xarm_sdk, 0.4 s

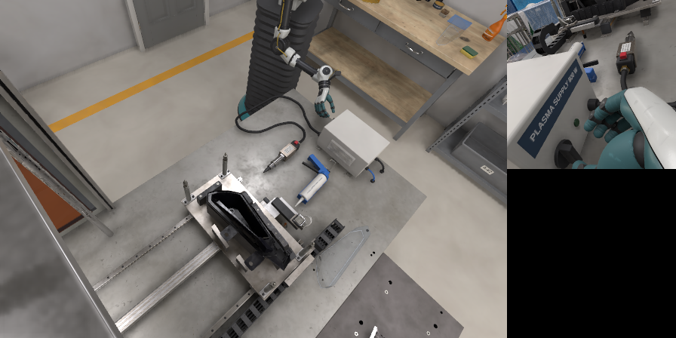R 470 -476 94, 78 -28 -56, -34 -94 0, 36, tips 15 21 124, 21 72 125, 4 72 125, -12 73 122, -27 75 109. Base. Camera 455 -1635 1182, -14 49 -86, 88 46 11
arm.set_servo_cartesian([469.9, -476.1, 93.6, 179.8, -55.8, -19.8])
arm.set_gripper_position(320)
arm.move_thumb(15.2, 21.2, 124.3)
arm.move_index(20.9, 72.3, 125.4)
arm.move_middle(4.1, 72.3, 125.3)
arm.move_ring(-12.4, 72.8, 121.7)
arm.move_little(-27.3, 74.7, 109.1)
base.move(0.0, 0.0, 0.0)

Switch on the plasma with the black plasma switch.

arm.set_servo_cartesian([502.5, -488.9, 60.4, 180.0, -55.8, -19.4])
arm.set_gripper_position(321)
arm.move_thumb(15.2, 20.8, 124.5)
arm.move_index(20.9, 72.2, 125.1)
arm.move_middle(4.1, 71.8, 125.4)
arm.move_little(-27.2, 74.6, 109.1)
base.move(0.0, 0.1, 0.0)
